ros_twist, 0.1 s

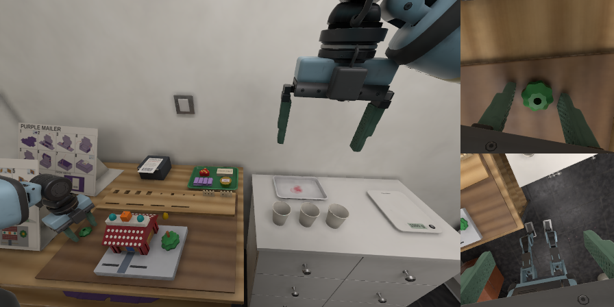R 426 -73 442, 0 0 -100, 0 -100 0, 110. L 385 598 24, 0 0 -100, 99 -16 0, 52. Base. Camera 142 19 579, 82 18 -54, 21 -98 0

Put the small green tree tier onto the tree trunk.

right_twist: {linear: {x: 0.000, y: 0.000, z: 0.000}, angular: {x: 0.00, y: 0.00, z: 0.00}}
right_gripper: {position: 0.110}
left_twist: {linear: {x: 0.000, y: 0.000, z: 0.000}, angular: {x: 0.00, y: 0.00, z: 0.00}}
left_gripper: {position: 0.030}
cmd_vel: {linear: {x: 0.000, y: 0.000}, angular: {z: 0.00}}
